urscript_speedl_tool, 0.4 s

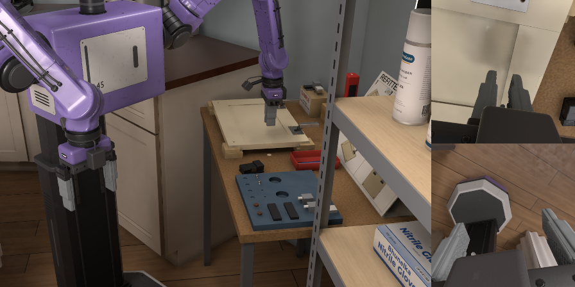R -258 568 916, 0 100 0, -67 0 -74, 94. L 185 676 1554, 0 100 0, 14 0 -99, 18. Base. Camera 1548, 0 44 90, 100 -1 0

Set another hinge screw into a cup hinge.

speedl(in_tool([0.000, 0.000, 0.000, 0.00, 0.00, 0.00]), a=5) # right
rq_move(0) # right
speedl(in_tool([-0.074, 0.222, 0.000, 0.00, 0.00, 0.00]), a=5) # left
rq_move(206) # left
set_base([0.000, 0.000, 0.000])
